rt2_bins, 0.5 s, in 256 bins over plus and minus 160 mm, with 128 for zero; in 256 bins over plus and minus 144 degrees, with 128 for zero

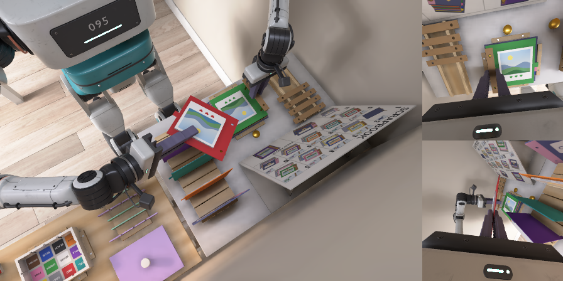R 458 51 246, -10 93 -36, 4 -36 -93, 5. L 398 349 71, 0 0 -100, -6 -100 0, 19. Base. Camera 664 -62 859, -25 22 -94, 57 82 4

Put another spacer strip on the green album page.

0 128 128 128 128 128 128 255 128 128 105 128 128 128 198 128 128 128
